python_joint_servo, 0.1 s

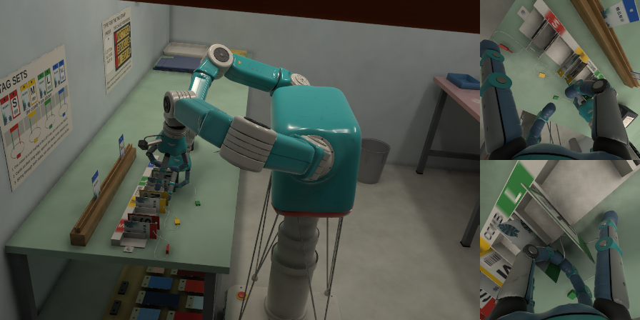R joints 119 15 -108 87 -74 51 88, 445 67 23, 18 9 -98, -98 0 -18, 0, tips 0 -5 111, 81 0 120, 0 6 111, -75 0 122. L joints 117 81 -95 120 -70 69 58, 434 240 186, 20 -17 -96, 98 -1 21, 24, tips 0 19 111, 96 0 109, 0 -19 111, -96 0 108. Torso joints 314. Base. Camera 227 1302 788, 0 -89 -46, -100 -5 8
right.servo_j([2.073, 0.267, -1.882, 1.515, -1.283, 0.895, 1.538])
right.gripper.move(0.000)
right.move_thumb(0.000, -0.005, 0.111)
right.move_index(0.081, 0.000, 0.120)
right.move_middle(0.000, 0.006, 0.111)
right.move_ring(-0.075, 0.000, 0.122)
left.servo_j([2.050, 1.416, -1.656, 2.093, -1.217, 1.207, 1.011])
left.gripper.move(0.024)
left.move_thumb(0.000, 0.019, 0.111)
left.move_index(0.096, 0.000, 0.109)
left.move_middle(0.000, -0.019, 0.111)
left.move_ring(-0.096, 0.000, 0.108)
torso.move(0.314)
base.move(0.000, 0.000, 0.000)

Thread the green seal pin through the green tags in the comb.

right.servo_j([2.072, 0.264, -1.882, 1.512, -1.283, 0.895, 1.538])
right.move_thumb(0.000, 0.005, 0.102)
right.move_index(0.085, 0.000, 0.118)
right.move_middle(0.000, -0.010, 0.098)
left.servo_j([2.049, 1.417, -1.656, 2.093, -1.216, 1.206, 1.010])
left.move_thumb(0.000, 0.018, 0.111)
left.move_ring(-0.096, 0.000, 0.109)
